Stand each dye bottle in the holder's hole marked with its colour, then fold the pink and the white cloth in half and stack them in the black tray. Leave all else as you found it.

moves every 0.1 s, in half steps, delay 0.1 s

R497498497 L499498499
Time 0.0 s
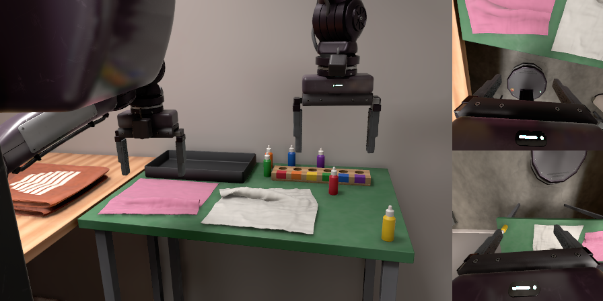C516 R545549416500600500401500516110e571432363 L460566443500600500599500483110e411537371

L497500497
R499500499e499496510 Le499492501
Re498492516 Le497484500
Re498488518 Le496476501
Re498484521 L497502500e494472500
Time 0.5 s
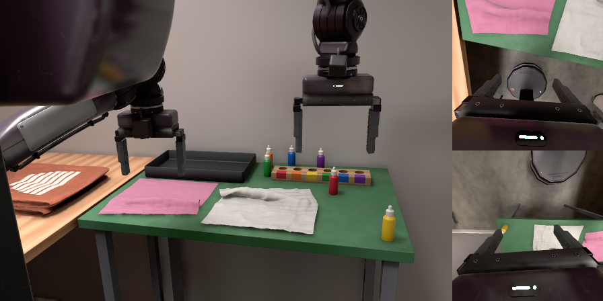C516 R546549416500600499401500516110e571431364 L460566442500600500599500483110e410536371

Re497482523 Le494468500
Re498482524 Le492464500
Re497480525 Le492462500
Re497480525 Le493460501
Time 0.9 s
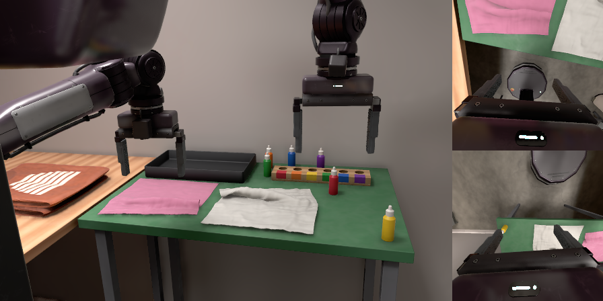C516 R546549416500600499401500516110e571427368 L460566443500600500599500483110e409529370

Re497482525 Le493462501
Re497484523 L499498499e494464503
Re497486520 Le497470503
R499496499e496488516 L497496497e497474503
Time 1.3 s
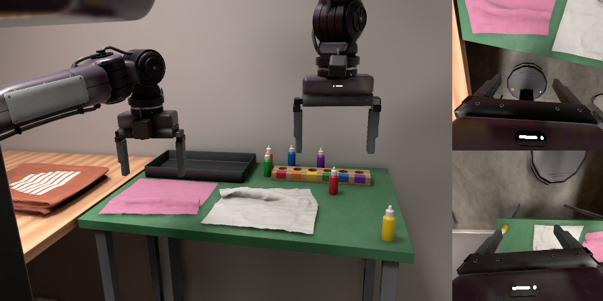C516 R546549416500600499401500516110e570423373 L460566443500600500599500483110e407521370

Re497492511 Le500482503
hold
hold
hold
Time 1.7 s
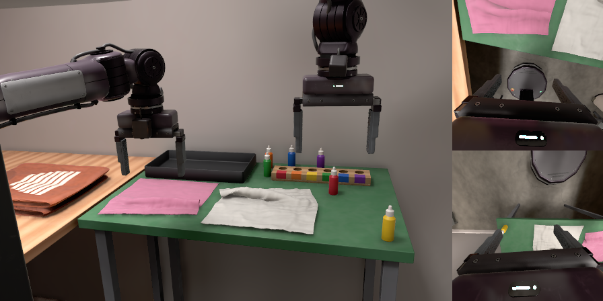C516 R546549416500600499401500516110e570421375 L460566443500600500599500483110e406517370

hold
B501500500
B505499501
B511497501
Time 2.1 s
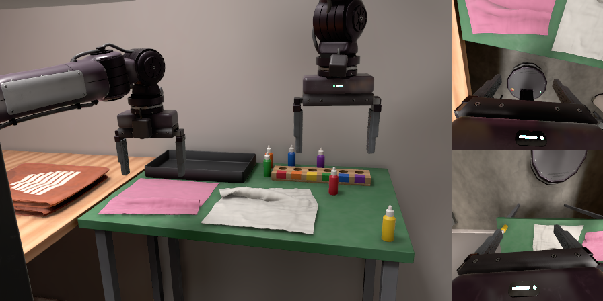C516 R546549416500600500401500516110e570421375 L460566443500600500599500483110e406517370

B519495502
B526494503
B532493504
B537492505
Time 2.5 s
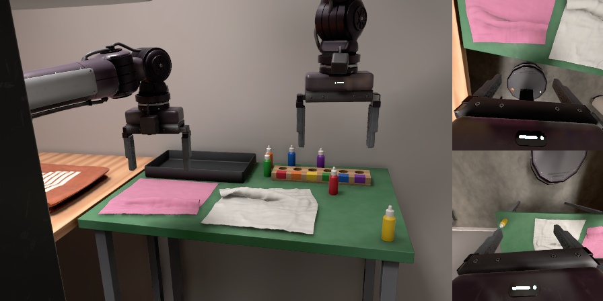C516 R549549425500600500401500516110e573421383 L463566451500600500599500484110e409517377

B542491506
B545490506
B548489506
B549489506
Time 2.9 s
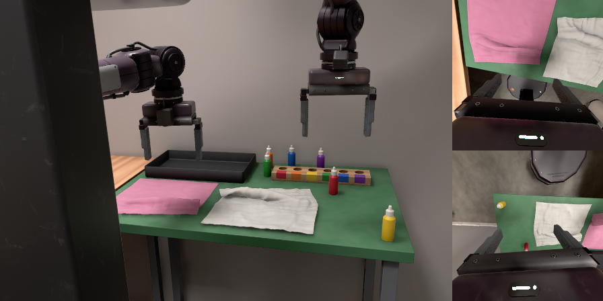C516 R554549445500600500401500514110e579421402 L468566470500600500599500486110e415517393

B550489506
B549489506
B547489506
B544490506
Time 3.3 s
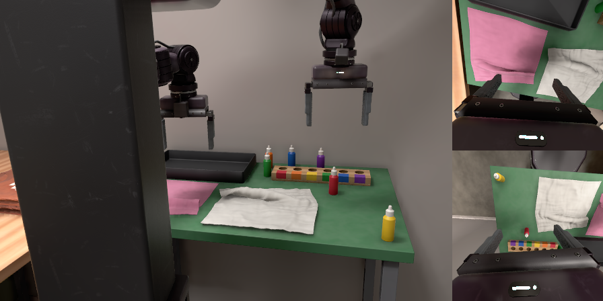C516 R561549468500600499401500512110e586421425 L474566491500600500599500488110e422517413

B540491505
B536492504
B531493504
B524494503
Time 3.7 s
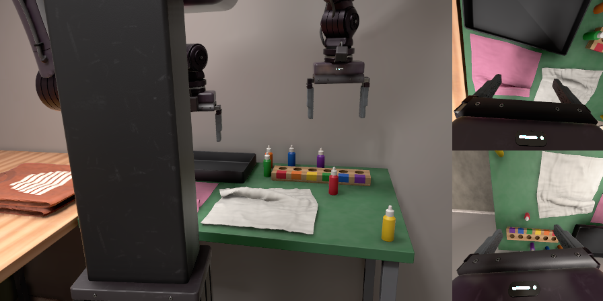C516 R565549486500600499401500510110e591421445 L478566508500600500599500489110e428517430

B517496502
B511498502
hold
R496496496
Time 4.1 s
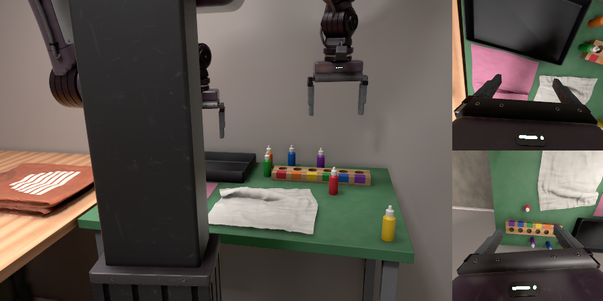C516 R567549494500600499400500510110e594421453 L480566514500600500599500490110e430517437

hold
hold
hold
hold
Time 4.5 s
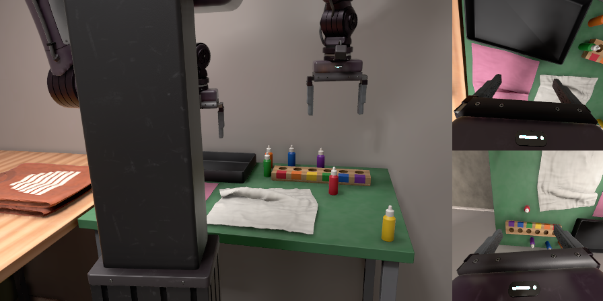C516 R566549492500600500400500510110e594421454 L479565514500600500599500490110e430517438

hold
hold
hold
hold
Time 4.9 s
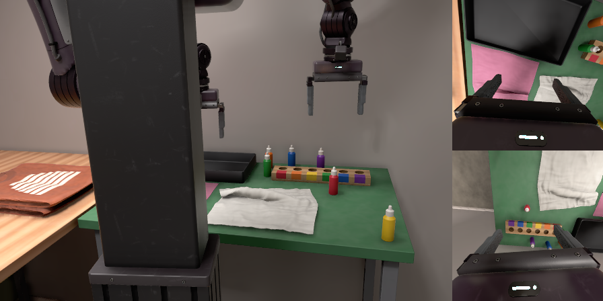C516 R566549493500600500400500510110e594421454 L479566514500600500599500490110e430517438

hold
R501498501
R510494507503504500500
R520488514508510500500
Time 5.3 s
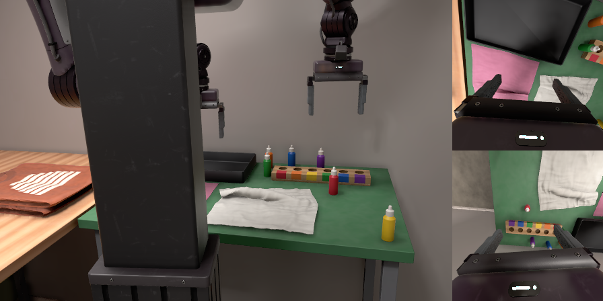C516 R567549494500600500401500510110e594421454 L479566514500600500599500490110e430517438

R531484520513514502500
R542482523516516502500
R552478527518520502500e519500462
R558474533521524502500
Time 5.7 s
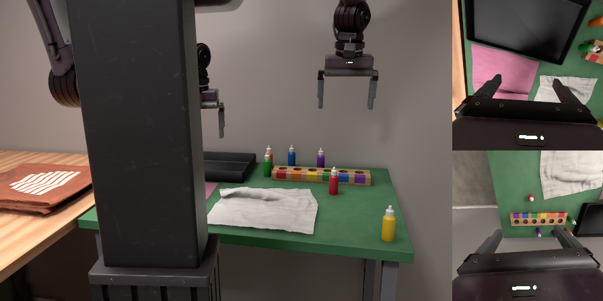C516 R575545499499600510402497521110e598421447 L479566514500600500599500490110e430517438

R562474534523528503500
R565476532525530506500e526520438
R565476529528532509500
R562480529530534510500
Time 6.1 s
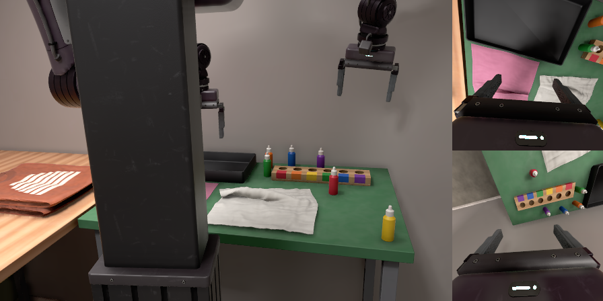C516 R590540506500596528409488540110e603423434 L479566514500600500599500490110e430517438

R554486526530534510500
R544492527530534513500
R529500530528532517500e509572446
R512508535528530520500e503584452
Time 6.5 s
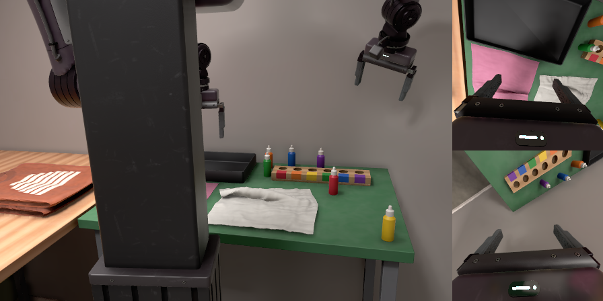C516 R601539513500588548424469558110e608435417 L479566514500600500599500490110e431517438

R493514541530528521500e496594465
R474516548528526523500e489604477
R456516558525522523500e482608493
R447522558517516517500e474606508
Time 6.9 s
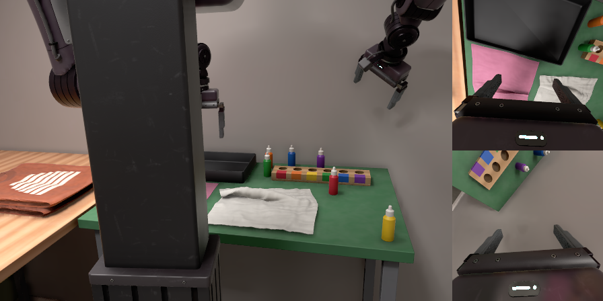C516 R599542524498575566445445562110e607454410 L479566514500600500599500490110e431517438

R450534552507508504500
R459550535494498489500
R466564514479486476500e460582542
R499500504500500500497
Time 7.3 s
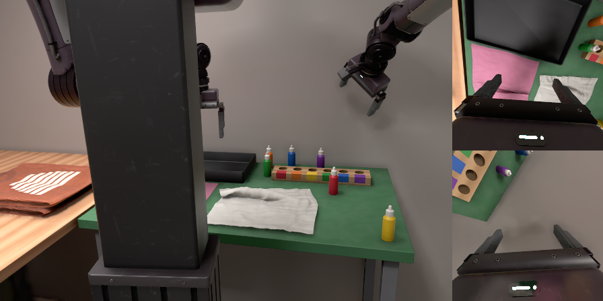C516 R592547532499572570450439562110e603471412 L479566514500600500599500490110e431517438

hold
hold
hold
hold
R492498477496496496460 L490500499503506500460
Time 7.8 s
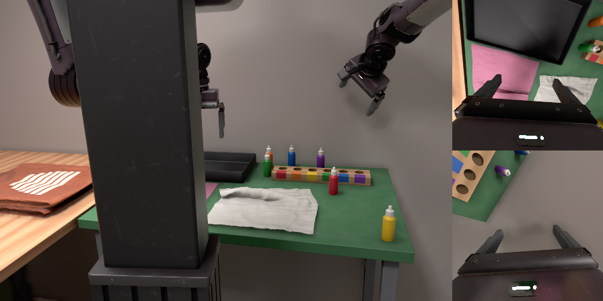C516 R591547532498571570450439561107e603472412 L479566514500600500599500490110e431517438

R483502457493492493460 L483500497507512501460
R475510460489486489460 L475500491508520503460
R471518476485480484471 L469500491511526503500
R469526491482476481500 L466502494513530504460
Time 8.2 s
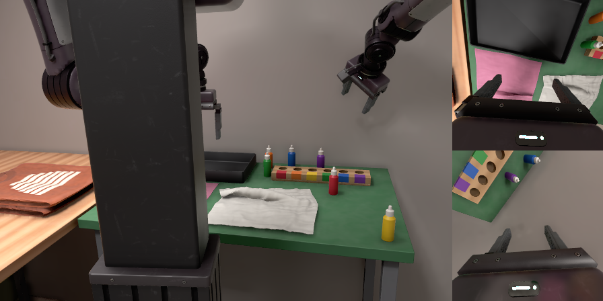C516 R589548527498575566444444561065e604468411 L477566514499600504598502481102e427517436

R467532498480474480500 L465504495513530504462
R469532503480476480500 L465504495513530504500
R470530501480476480500 L465502493514530503500
R472528500482474481500 L465502493514530503500
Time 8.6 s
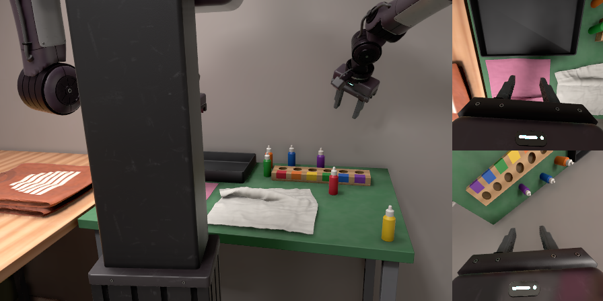C516 R582555526498584554426462556050e601476417 L469567513498599514591508460050e417518432

R473530501482474481500 L463502491513530504500
R470540507480476480500 L465502493513530504500
R463550514480476480500 L468502493514530503500
R460558519482476481500 L469502494513528504500
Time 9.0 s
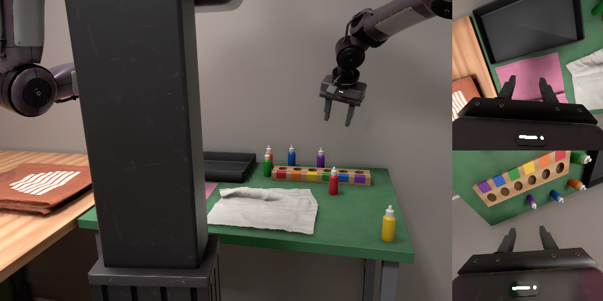C516 R577561527501590543414479546050e596483427 L463567512499597524581515443050e405516429

R463558522485478481500 L472502494511526503500
R472542517489484486500 L479500496508520503500
R483524508492490491500 L487500496506514500500
R494512503496494496500 L493500496503508500500
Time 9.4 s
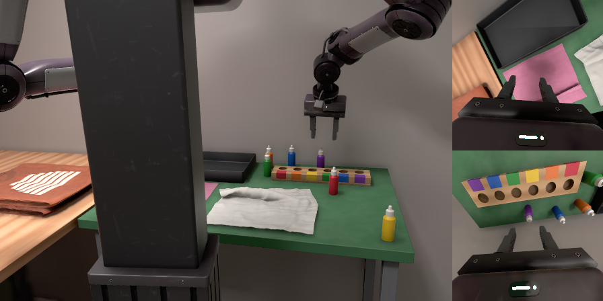C516 R569575532508595531405498530050e587490439 L456568511502594533566523429050e393513428

R497506500
hold
L499498499
hold
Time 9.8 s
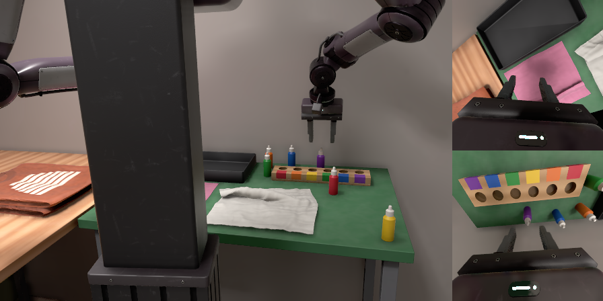C516 R568577533509595529404500528050e585491442 L455568510504594534563524427050e392512428

hold
hold
hold
R497498497
R497496494 L499498496
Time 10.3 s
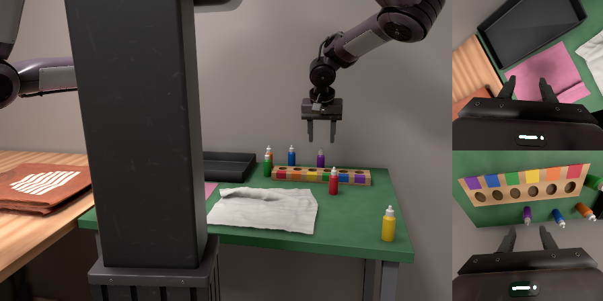C516 R568577533509595529404500528050e585491442 L455568510504594534564524427050e392512428

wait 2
L497500497
hold
R499500499
R500514500
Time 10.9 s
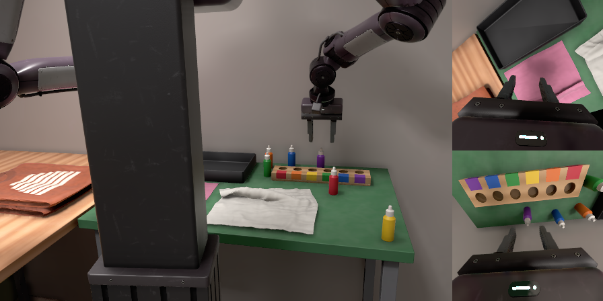C516 R568577532509595529404500528050e585491441 L455568510504594534564524427050e391512427

R500532503500500500487
R499548504
R501556504501500499500
R500548503
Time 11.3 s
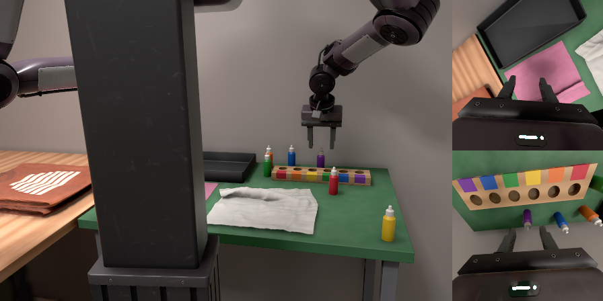C516 R568584533508595529404500528047e583493443 L455568510504594534564524427050e391512427

R500534500
R500518500
R499508499
R499502499
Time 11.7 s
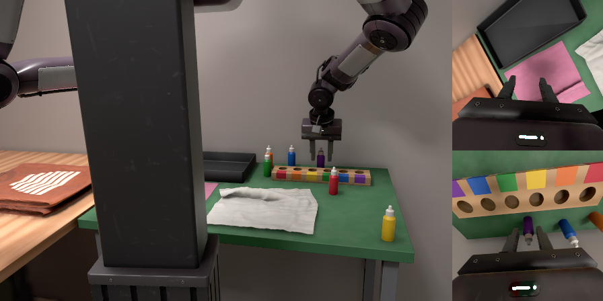C516 R569592534509595530404500528037e579495444 L455568510504594534564524427050e391512427

hold
hold
R499498499500500500482
hold
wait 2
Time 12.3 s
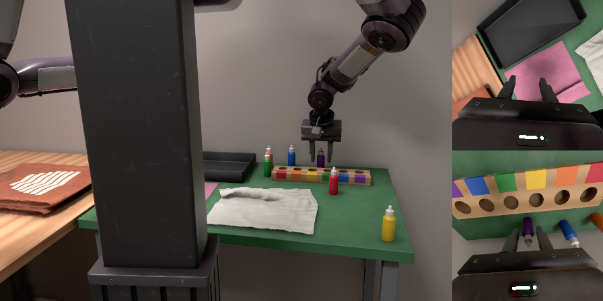C516 R569593534509595530404500528037e579495445 L455568510504594534564524427050e391512427

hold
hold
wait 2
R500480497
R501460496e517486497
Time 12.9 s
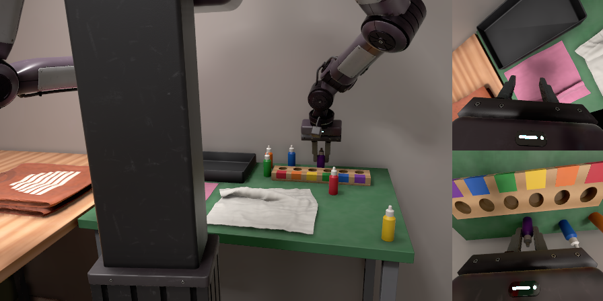C516 R569592534509595529404500528023e579495445 L455568510504594534564524427050e391512427

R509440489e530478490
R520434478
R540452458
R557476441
